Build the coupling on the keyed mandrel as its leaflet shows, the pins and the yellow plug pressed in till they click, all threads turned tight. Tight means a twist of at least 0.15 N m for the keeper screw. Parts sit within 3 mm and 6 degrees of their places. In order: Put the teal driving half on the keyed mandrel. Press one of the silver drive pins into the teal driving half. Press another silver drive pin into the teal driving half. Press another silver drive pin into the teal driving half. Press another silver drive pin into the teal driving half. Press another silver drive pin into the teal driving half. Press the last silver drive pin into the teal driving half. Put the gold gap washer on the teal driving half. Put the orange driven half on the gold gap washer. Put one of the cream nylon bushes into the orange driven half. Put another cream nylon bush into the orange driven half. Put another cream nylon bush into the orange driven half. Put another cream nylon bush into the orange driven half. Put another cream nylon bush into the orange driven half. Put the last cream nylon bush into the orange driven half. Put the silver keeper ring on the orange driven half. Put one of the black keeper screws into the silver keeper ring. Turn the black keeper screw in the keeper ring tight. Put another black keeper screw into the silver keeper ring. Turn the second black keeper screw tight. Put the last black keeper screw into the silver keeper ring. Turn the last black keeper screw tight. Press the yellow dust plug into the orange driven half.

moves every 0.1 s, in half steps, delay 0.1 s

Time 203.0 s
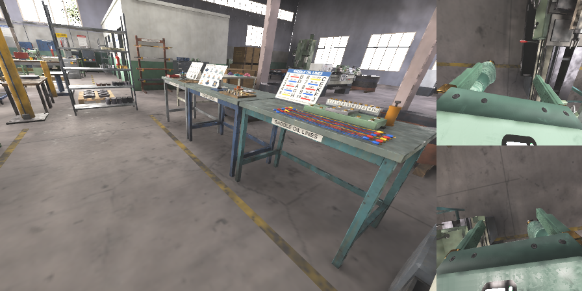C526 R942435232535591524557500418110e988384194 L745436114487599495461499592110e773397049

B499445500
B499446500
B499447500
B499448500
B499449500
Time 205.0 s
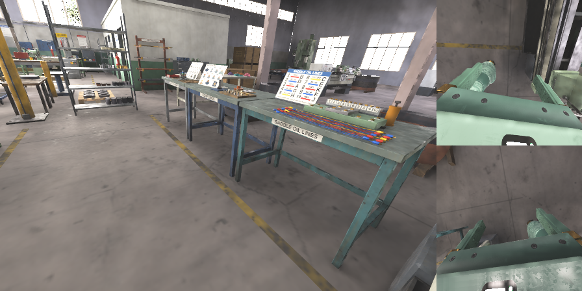C526 R999435287535591524557500418110e999384249 L828436170487599495462499592110e858397105

B499470500
B500471500
B500473500
B499474500
B499476500
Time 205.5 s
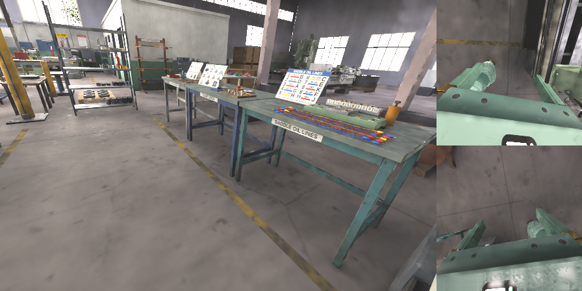C526 R999435296535591524557500418110e999384258 L841436178487599495462499592110e871397114

B500478500
B500480500
B499482500
B499484500
B500485499
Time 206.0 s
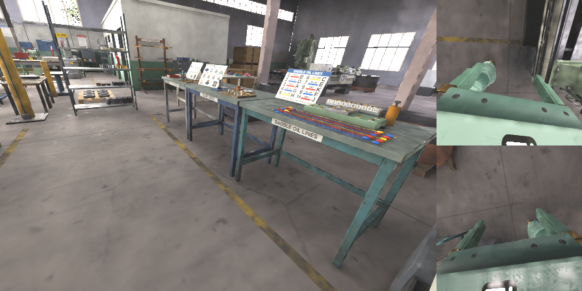C526 R999435302535591524557500418110e999384265 L851436185487599495462499592110e882397121

B500487499
B500489500
B500491500
B500493500
B500495500
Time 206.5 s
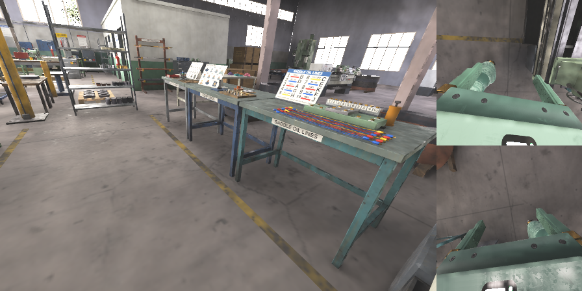C526 R999435305535591524557500418110e999384268 L856436188486599495462499592110e886397124

B500497500
hold
B500498501
B500496503
B500494505
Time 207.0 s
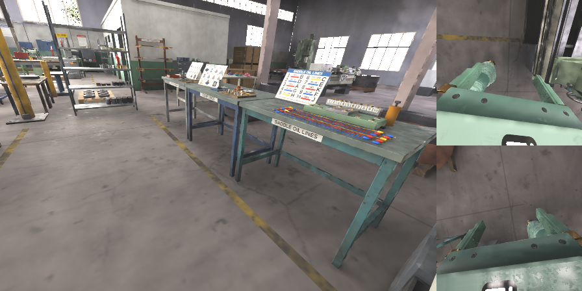C526 R999435306535591524557500418110e999384270 L857436188487599495461499592110e888397125

B500492507
B500489510
B500486512
B500483514
B500481516
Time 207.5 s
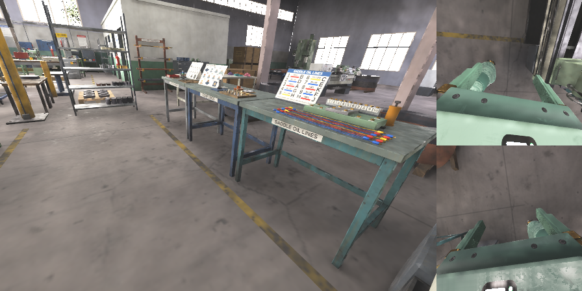C526 R999435311534591525560500420110e999384275 L861436186487599495458499591110e894397124

B501479517
B501476519
B500474522
B500471524
B501469525
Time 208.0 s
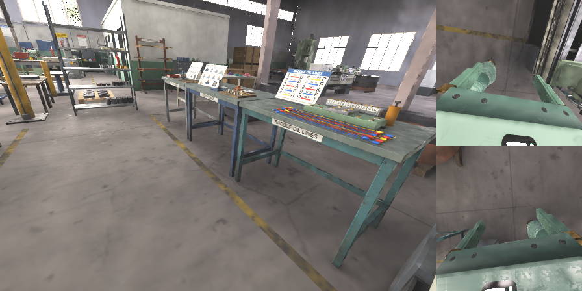C526 R999435321532591528565500424110e999384288 L871436182487599494452499588110e907397123

B501467527
B501465529
B501463531
B501461532
B501459534
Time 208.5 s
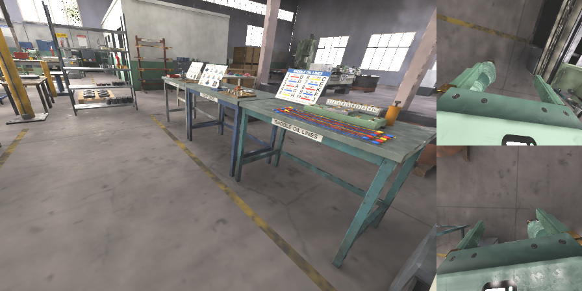C526 R999435336529591531573500432110e999384308 L885436178488599492443499582110e927397123

B501457535
B501455537
B502454538
B502452539
B502451540
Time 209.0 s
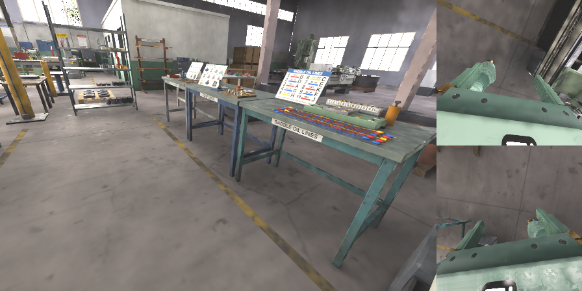C526 R999435354524591535582500443110e999384333 L904436175489599491432499573110e952397126

B502450541
B502448543
B502447544
B502446544
B502446545
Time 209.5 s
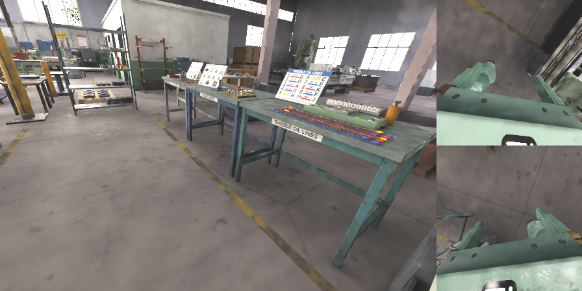C526 R999435374518591538590500456110e999384363 L927436175491599489421499562110e982397134

B502445546
B502444546
B502443546
B503443547
B503443547
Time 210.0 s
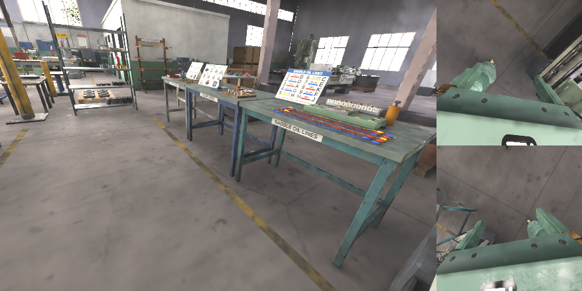C526 R999435395512591541596500473110e999384394 L951436179493599488412499547110e999397148

B502442547
B502442547
B503443548
B503443547
B502443547
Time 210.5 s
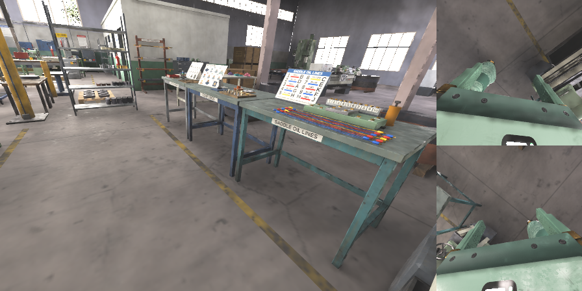C526 R999435414504591542600500490110e999384424 L974435187495599487405499531110e999397167

B502444546
B502444546
B502444546
B502445545
B502447544
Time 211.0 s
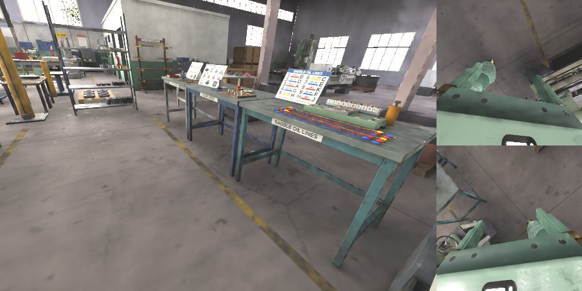C526 R994435429497591542600500508110e999384450 L996436199497599486401499514110e999397191

B502448543
B502448542
B502449542
B502451541
B502452539
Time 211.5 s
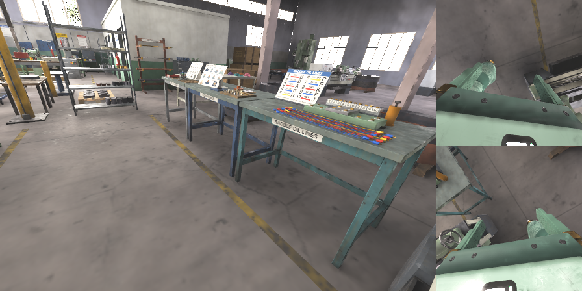C526 R974435439490591541597500523110e999384470 L999436213500599486400499498110e999397216

B502454537
B501456537
B501458535
B501459534
B501461532
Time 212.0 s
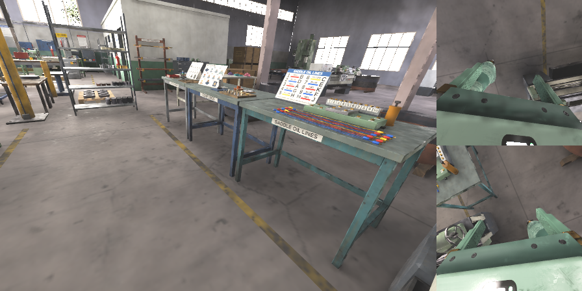C526 R956435446484591539593500537110e999384484 L999436227502599486401499484110e999397240

B501462531
B501465529
B501467527
B501469525
B501471523
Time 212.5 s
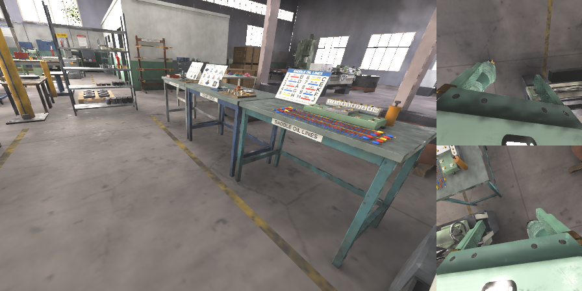C526 R942435450480591537588500547110e986384493 L999436240503599486404499473110e999397261

B500474521
B500476520
B501479518
B501481516
B500484513
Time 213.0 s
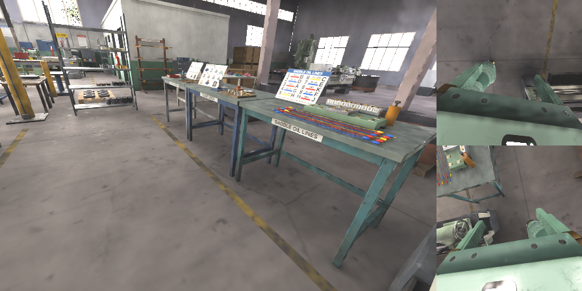C526 R931435451477591536585500553110e972384498 L999435249504599486406499466110e999397276

B500486511
B500489509
B500491507
B500494505
B500496503
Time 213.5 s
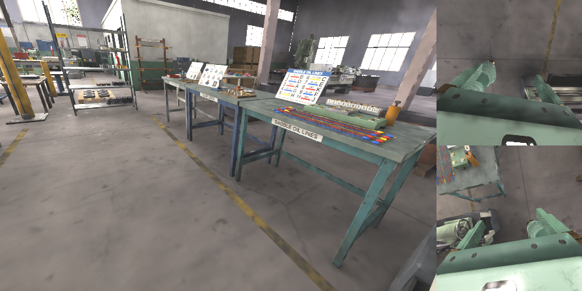C526 R926435452476591535583500556110e964384500 L999435253505599486407499463110e999397283

hold
hold
hold
hold
B500498500
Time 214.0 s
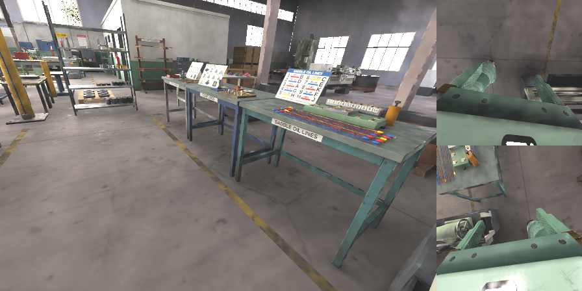C526 R926435452476591535583500556110e963384500 L999436254505599487407499462110e999397284

B500495500
B499492500
B499489500
B499486500
B499483500
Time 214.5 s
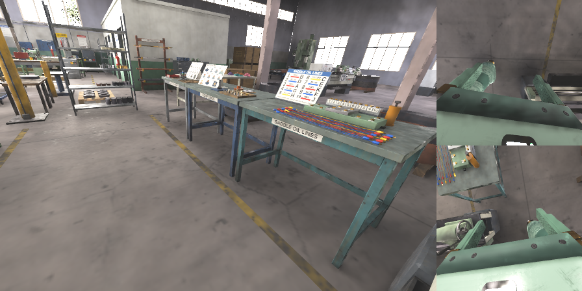C526 R923435456476591535583500556110e961384505 L999436258505599487407499462110e999397288

B499480499
B499477499
B498474500
B498471500
B498469499
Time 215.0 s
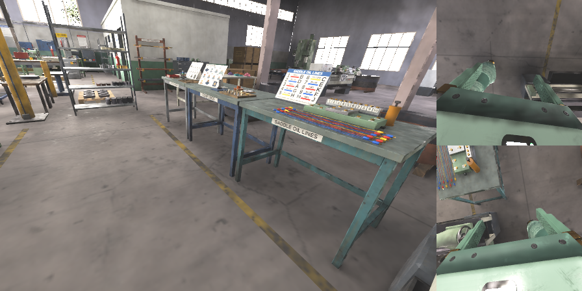C526 R918435466476591535583500556110e956384513 L999436267505599487407499462110e999397297

B498467499
B497464499
B497462500
B497460500
B497458499
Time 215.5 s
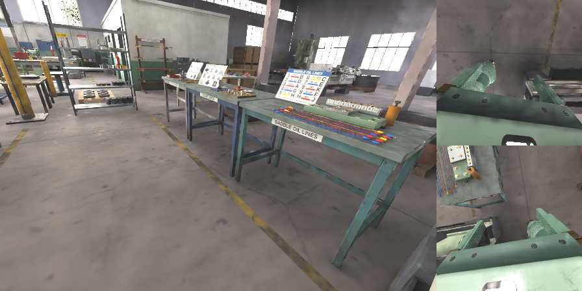C526 R907435485476591535583500556110e945384533 L999436286505599487407499463110e999397317

B497456499
B497454499
B497452499
B497451499
B497450499
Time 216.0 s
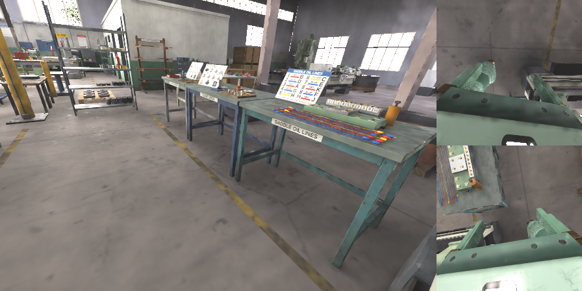C526 R896435505476591535583500556110e935384551 L999436306505599487407499463110e999397334

B496449499
B496448499
B497447499
B497446499
B496445499
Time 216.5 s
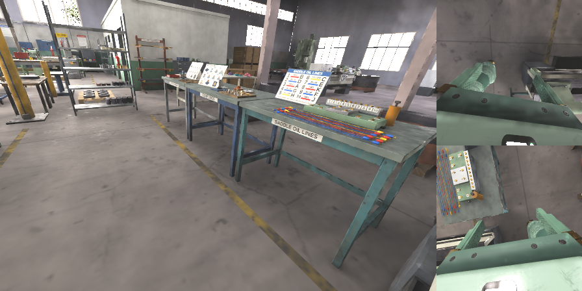C526 R882435530476591535583500556110e921384575 L997436330505599486407499463110e999397358

B496445499
B496445499
B496445499
B496446499
B497446499
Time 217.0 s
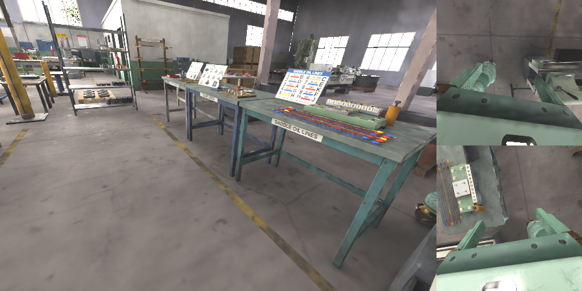C526 R868435556477591535583500555110e907384602 L981436356505599486407499464110e999397383

B497446499
B496447499
B496448499
B497449499
B497450499
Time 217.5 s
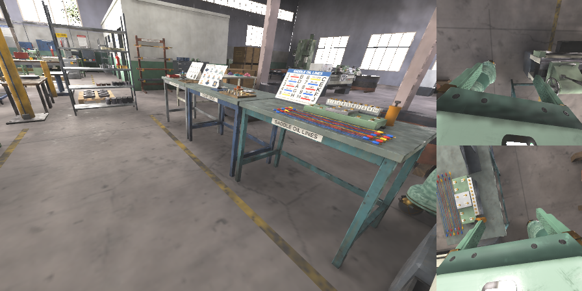C526 R852435584477591535584500555110e890384632 L965435384505599486407499464110e999397413

B497451499
B497453500
B497455500
B497456499
B497458499
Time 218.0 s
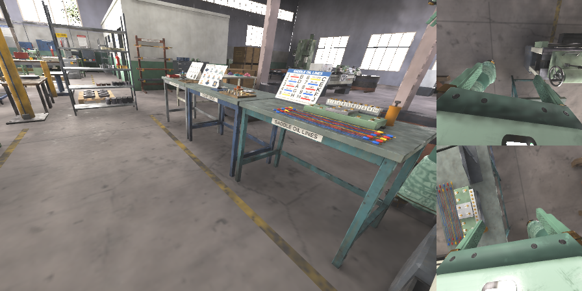C526 R841435604477591535584500555110e881384650 L953436404505599486407499464110e999397431

B497460499
B497463499
B498465499
B498467500
B498470500
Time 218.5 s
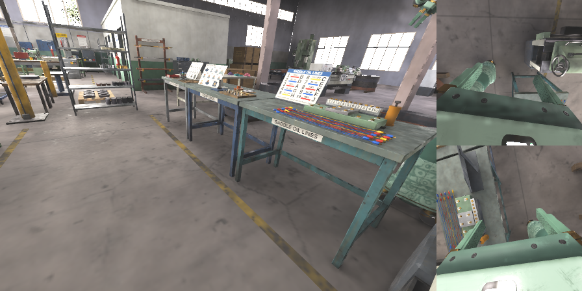C526 R831435623477591535584500554110e871384669 L943435422505599486407499465110e999397449

B498472499
B498475499
B498478500
B499481500
B499484500
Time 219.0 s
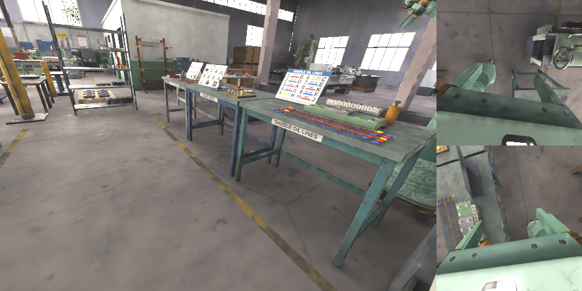C526 R825435635477591535584500554110e864384682 L936435434505599486406499465110e999397462

B499487500
B499489500
B500492500
B500496500
B500498499
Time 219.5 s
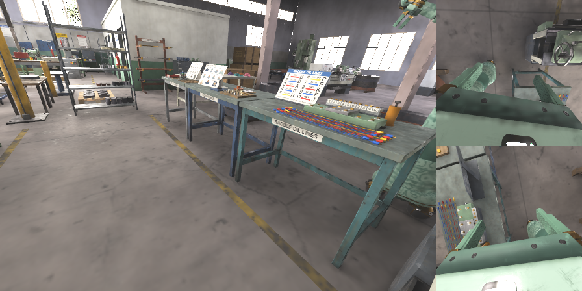C526 R822435641477591535584500554110e860384688 L933435440505599486406499465110e998397468

B500498500
B500496500
B499492500
B499489500
B499486500
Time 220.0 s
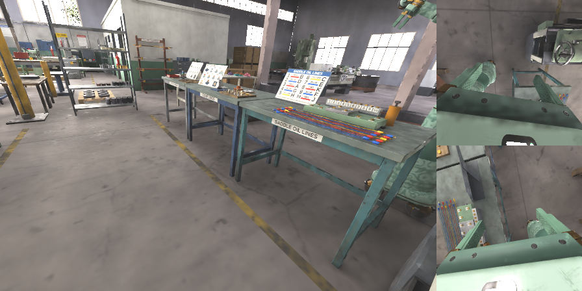C526 R821435642477591536584500554110e859384690 L932436441504599487406499465110e997397470

B499483500
B499481500
B499478499
B498475499
B498472500
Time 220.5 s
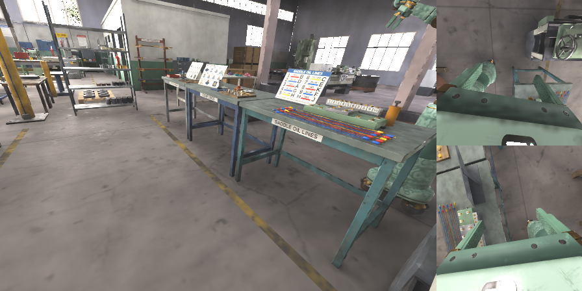C526 R816435651477591536584500554110e855384698 L927436450504599487406499465110e992397478

B498469500
B498467500
B497465500
B497463499
B498460499
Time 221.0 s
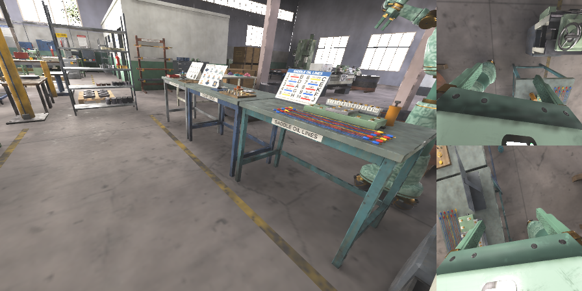C526 R806435669477591536584500554110e845384717 L917436468504599486406499465110e982397497

B498458500
B497456500
B497454499
B497453499
B496452500
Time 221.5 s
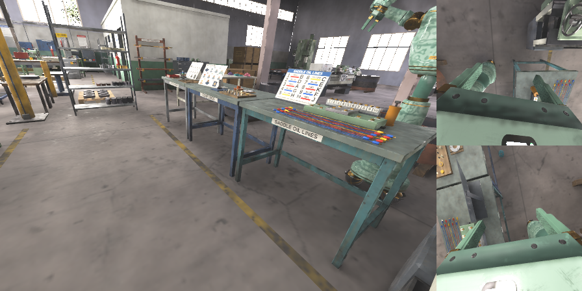C526 R796435688477591536584500554110e836384734 L906436487504599486406499465110e972397513

B496450500
B497448499
B497448499
B496447499
B496446499
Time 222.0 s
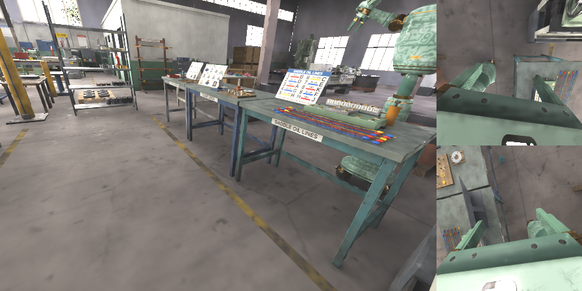C526 R783435713477591536584500554110e823384758 L893436511504599486406499465110e959397537

B497445500
B497445500
B496445499
B496445499
B496445499
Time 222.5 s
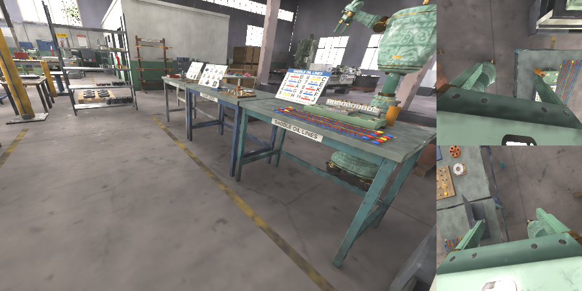C526 R769435739477591536585500553110e809384784 L878436537504599486406499466110e945397563

B496446499
B497446500
B497447500
B496448499
B496448499
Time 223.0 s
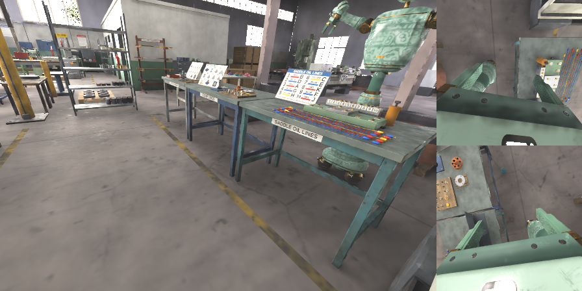C526 R755435765477591536585500553110e795384810 L864436563504599486406499466110e930397589

B497450500
B497451500
B497452499
B497454499
B497456499
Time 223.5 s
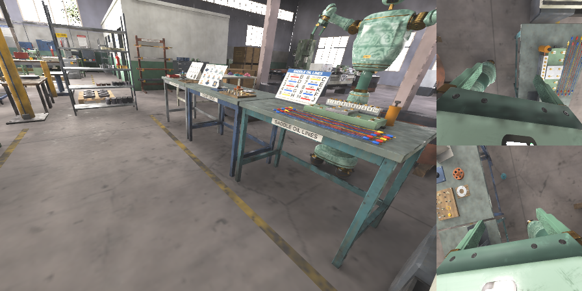C526 R743435789477591536585500553110e783384834 L851436587504599486406499466110e917397612

B497458500
B497460500
B497462500
B498464499
B498466499
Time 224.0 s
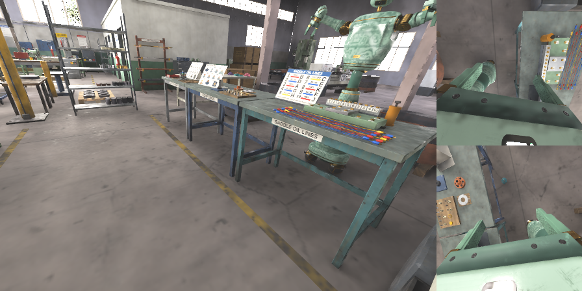C526 R732435809478591536585500553110e773384854 L841436606504599486406499466110e907397632

B498469500
B498471500
B498474500
B499477500
B499480499
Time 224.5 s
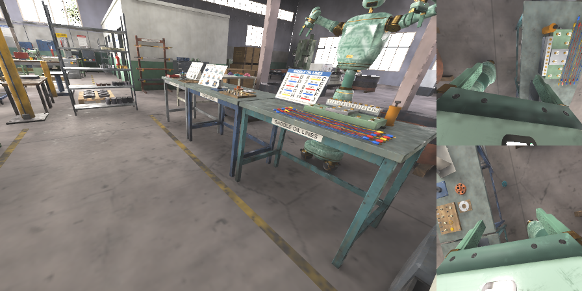C526 R725435823478591536585500553110e765384869 L833435620504599486406499466110e899397647

B499482499
B499485500
B499488500
B499492500
B500495500
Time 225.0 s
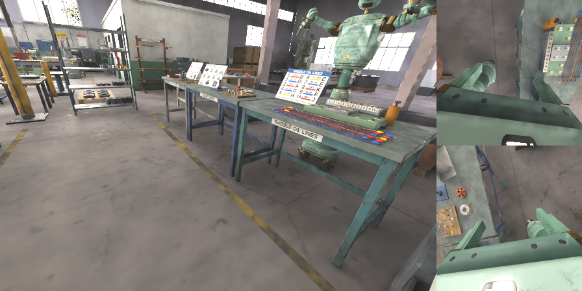C526 R721435831478591536585500553110e761384877 L829435628504599486406499466110e894397655

hold
B501496497
B504491490
B507484482
B510476475
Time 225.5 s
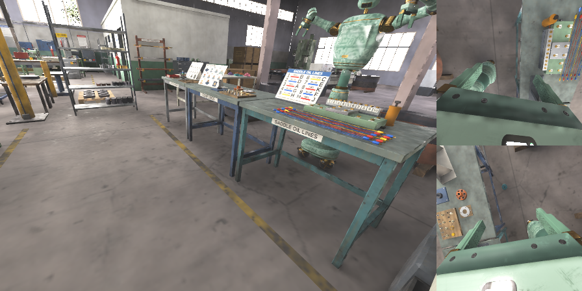C526 R720434835478590537586500551110e760384881 L824436629504599487405499468110e890397657

B513468467
B516462459
B519456453
B521450447
B522445441
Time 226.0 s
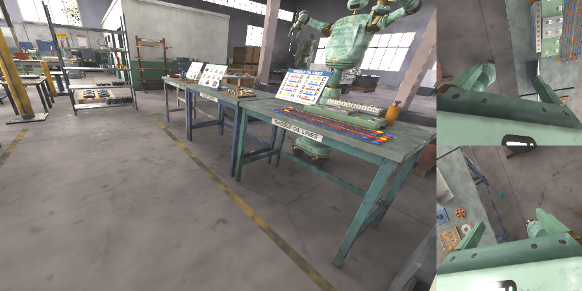C526 R711435867484591539593500538110e758384904 L784436649502599486402499482110e857397665

B523441437
B524437434
B525435432
B526434431
B526433430
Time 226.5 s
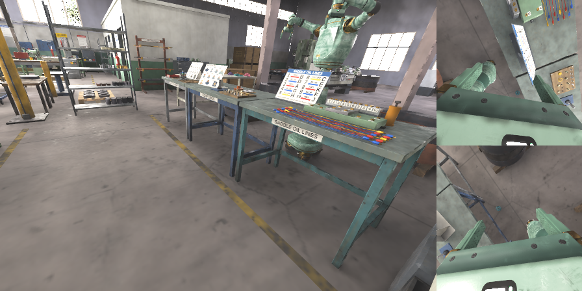C526 R708435923494591542599500514110e762384946 L725436694499599486400500507110e802397690

B526434430
B525436432
B524438435
B523441438
B522446442
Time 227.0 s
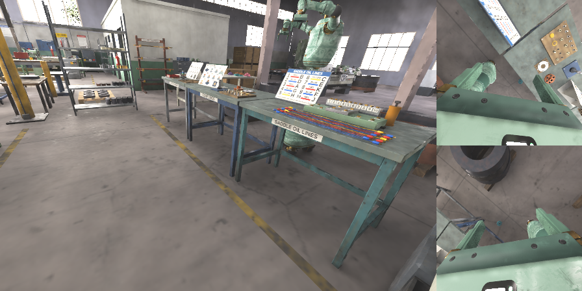C526 R721435985506591542599500487110e781384996 L675436760495599487406500534110e743397740

B520451448
B518457454
B516463461
B513470468
B510477476
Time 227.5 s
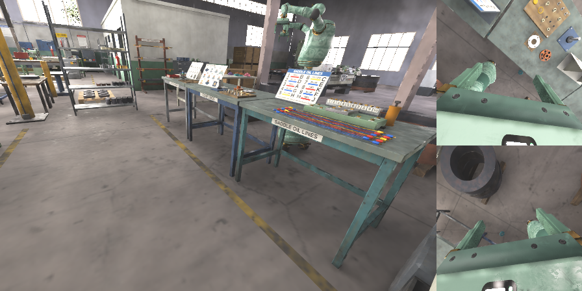C526 R735435999512591540596500472110e795384999 L655436801493599487412500548110e721397768

B507485484
B503493492
hold
hold
hold
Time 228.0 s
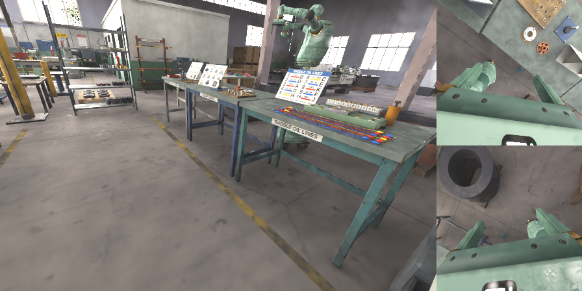C526 R740435999513591540595500468110e801384999 L652436812492599488414499551110e714397780

hold
hold
hold
hold
hold
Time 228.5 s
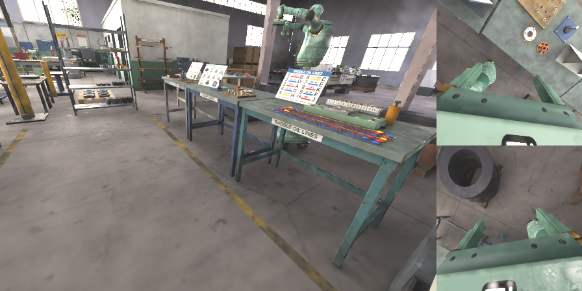C526 R740435999514591540595500468110e801384999 L651436812492599488414499551110e714397780

hold
hold
B501500497
B502501491
B503502483
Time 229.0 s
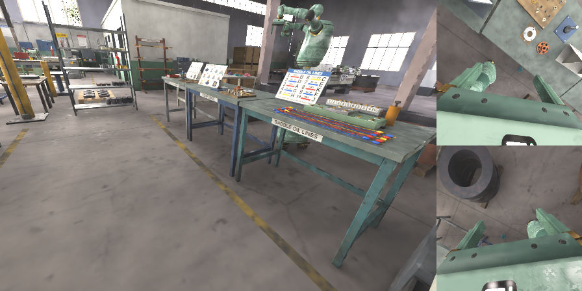C526 R741435999514591540595500467110e801384999 L651436813492599488415499552110e714397780

B505503475
B507503466
B508504458
B510505451
B511505445
